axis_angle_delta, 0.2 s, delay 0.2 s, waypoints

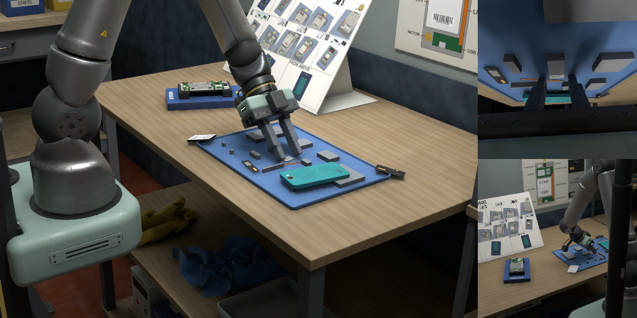R 422 -131 20, 5 -65 -76, 100 8 0, 32. Camera -277 -1045 531, 49 76 -42, 84 -54 0

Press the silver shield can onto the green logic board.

position: 0.0 0.0 -0.1; rotation: 0.26 -0.65 -0.72 0.9; gripper: 2.7
